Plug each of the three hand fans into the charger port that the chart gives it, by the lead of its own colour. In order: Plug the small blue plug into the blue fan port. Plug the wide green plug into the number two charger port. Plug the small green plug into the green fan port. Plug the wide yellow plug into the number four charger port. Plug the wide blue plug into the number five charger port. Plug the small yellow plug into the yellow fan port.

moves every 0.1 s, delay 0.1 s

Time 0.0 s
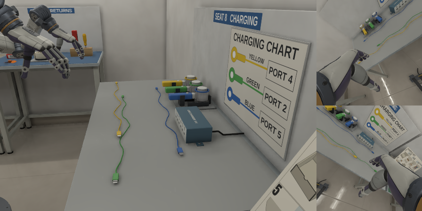C522 R423546430500600500599500514096t515488623i521606624m504606625r487607622l472604602e357534364 L397558555500600500401500486096t515512623i521394624m504394625r487393622l472396602e317553597

hold
Lm500502500
Li498500500m500519499r500511501l500502501
Li496500500m500544485r500542494l502524507
Li495500500m501554462r502563467l506554496
Lm502540457r503550448l507560468
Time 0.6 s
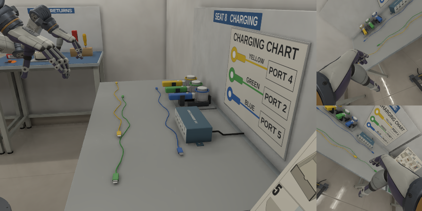C522 R423546430500600500599500514096t515488623i521606624m504606625r487607622l472604602e357534364 L397558555500600500401500486085t515512623i518395624m504429617r487424620l473412608e317553597

Li498500500m502517470l505537455
Lm501504488l501510466
Lm500501494l500500486
Lm500500495r500499495l500499494
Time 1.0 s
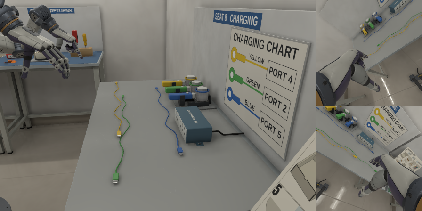C522 R423546430500600500599500514096t515488623i521606624m504606625r487607622l472604602e357534364 L397558555500600500401500486071t515512623i515395624m506456578r490461571l478462564e317553597

Rm500498500
Ri498500500m500481499r500489501l500498501
Ri496500500m500456485r500458494l502476507
Ri495500500m502445462r502437467l506446496
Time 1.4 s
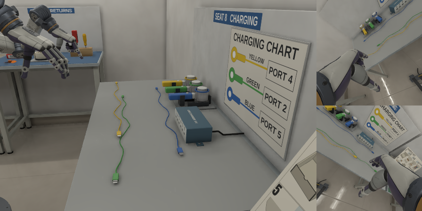C522 R423546430500600500599500514096t515488623i520606624m504593625r487599622l472602603e357534364 L397558555500600500401500486072t515512623i515394624m506456574r490460566l479461560e317553597

Rm502460457r503450448l507440468
Ri498500500m502484470l505463455
Rm501496488l501490465
Rm500499494l500500486
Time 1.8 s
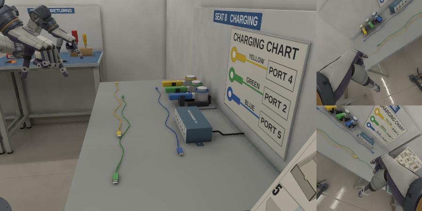C522 R423546430500600500599500514071t515488623i516605624m506544580r490539572l479538570e357534364 L397558555500600500401500486072t515512623i515394624m506456574r490460566l479461560e317553597

Rt500501500i500499500m500500495r500501495l500501494
R500499500t500512501i500489501
R500497500t500515501i500487501
R500497500t500513499i500485495
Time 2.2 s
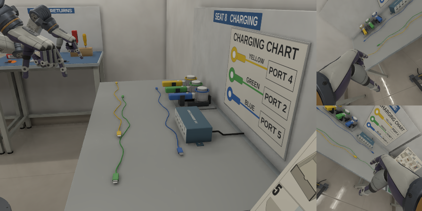C522 R423546430500600500599500514060t515495624i515598625m506544574r490540567l479539560e357534364 L397558555500600500401500486072t515512623i515394624m506456574r490460566l479461560e317553597

R500498500t500511493i500486487
Rt500513484i500487483
Rt501510485i501490489
Rt501510489i501490495
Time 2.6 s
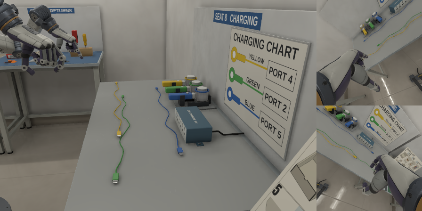C522 R423545430500600500599500514032t516513613i516578610m506544574r490540566l479539560e357534364 L397558555500600500401500486072t515512623i515394624m506456574r490460566l479461560e317553597

Rt501511496i501491499 L500499500
R500495500t501507499i501495500e500495500 L500495500e500495500
R500487500t500502500i500497500e500487500 L500487500e500487500
R500479500i500498500e500480500 L500479500e501480500
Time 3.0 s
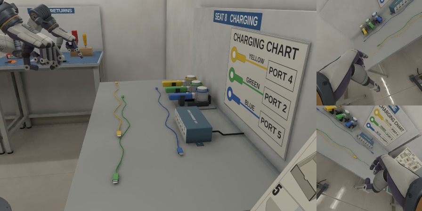C522 R423543430500600500599500514018t517524607i517569608m506544574r490540566l479539560e358533364 L397557555500600500401500486072t515512623i515394624m506456574r490460566l479461560e317552597

R499474500t500500499e501477501 L499474500e502478499
R500474500t500504500e501477501 L500475500e502477499
R500478500t500502499i500497499e500478500 L500478500e500478500
R500481500t500504499i501494498m500500498r500500497l500500498e500480500 L500481500e499479500
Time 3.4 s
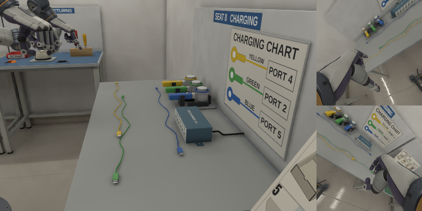C522 R423533430500600500599500514015t517525606i517567608m506544574r490540566l479539560e358523365 L397546556500600500401500486072t515512623i515394624m506456574r490460566l479461560e318543597

R500480500t500500499i500499500m500500501r500500499l501500500e500479500 L500480500e499479500
R500484500t501501501i500502501m500500501r500500501e499480499 L500484500e498480501
R500491500t500500501l500500501e499488498 L500491500e498488501
R500498500
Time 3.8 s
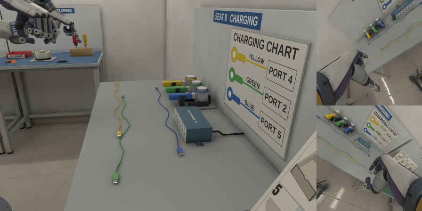C522 R423525430500600500599500514013t517527606i518566608m506544574r490540566l479539559e358515364 L397538556500600500401500486072t515512623i515394624m506456574r490460566l479461560e317534597

hold
hold
hold
hold
B503500499
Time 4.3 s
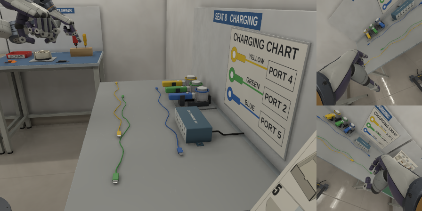C522 R423525430500600500599500514013t517527606i518567608m506544574r490540566l478539560e358514364 L397538556500600500401500486072t515512623i515394624m506456574r490460566l479461560e317533597

B512500495
B523500491
B534500487
B544501483
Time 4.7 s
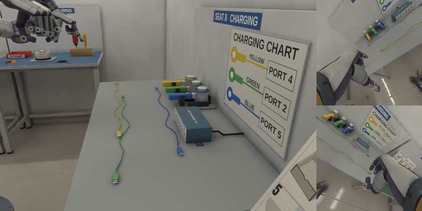C522 R426524428501600500599499512013t517527606i518567608m506544574r490540566l478539560e361514364 L402538554501600500401500488072t515512623i515394624m506456574r490460566l479461560e324533597

B551502480
B558502477
B563503475
B566505474
